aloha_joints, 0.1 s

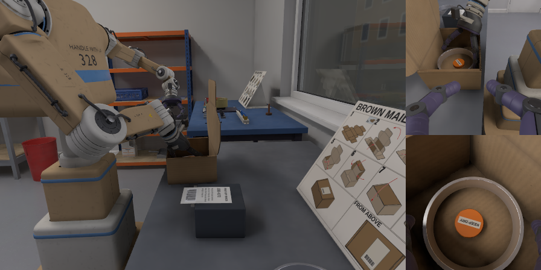R joints 34 11 -68 92 -33 -50 147, 373 55 38, 38 50 -78, 80 -60 0, 126, tips 0 -84 141, 0 84 141. L joints 44 79 -72 109 -33 35 126, 297 257 165, 8 -86 -50, -100 -9 0, 34, tips 0 25 146, 0 -25 147. Torso joints 528. Base. Camera 398 -804 364, 3 97 -26, 100 -3 -3
[0.769, 1.385, -1.262, 1.907, -0.573, 0.615, 2.199, 0.27, 0.000, 0.025, 0.146, 0.000, -0.025, 0.147, 0.600, 0.188, -1.182, 1.599, -0.580, -0.875, 2.562, 1.00, 0.000, -0.084, 0.141, 0.000, 0.084, 0.141, 0.528, 0.000, 0.000, 0.000]

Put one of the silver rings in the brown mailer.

[0.769, 1.385, -1.262, 1.909, -0.573, 0.614, 2.199, 0.27, 0.000, 0.025, 0.146, 0.000, -0.024, 0.147, 0.569, 0.306, -1.213, 1.794, -0.383, -0.837, 2.472, 1.00, 0.000, -0.084, 0.141, 0.000, 0.084, 0.142, 0.528, 0.000, 0.000, 0.000]
